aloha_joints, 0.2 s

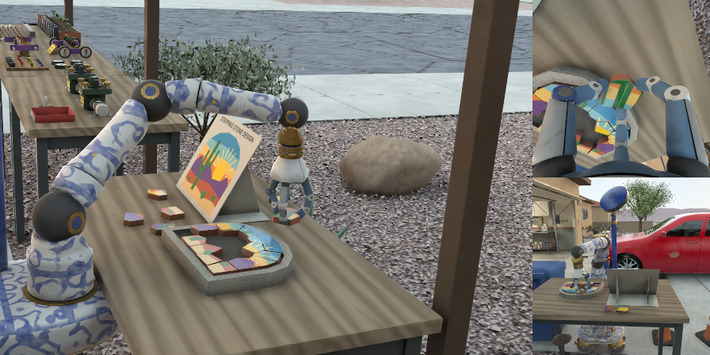R joints -33 46 -64 74 43 82 40, 598 -10 84, 3 2 -100, 38 -93 -1, 45, tips 0 -29 146, 27 15 146, -28 16 146. Torso joints 416. Base. Camera -183 -1535 709, 41 86 -30, 91 -41 6
[-0.578, 0.808, -1.110, 1.297, 0.743, 1.433, 0.706, 0.32, 0.000, -0.029, 0.146, 0.027, 0.015, 0.146, -0.028, 0.016, 0.146, 0.416, 0.000, 0.000, 0.000]

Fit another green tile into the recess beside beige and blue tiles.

[-0.601, 0.767, -1.103, 1.355, 0.720, 1.400, 0.534, 0.21, 0.000, -0.013, 0.140, 0.007, 0.004, 0.137, -0.007, 0.004, 0.137, 0.415, 0.000, 0.000, 0.000]
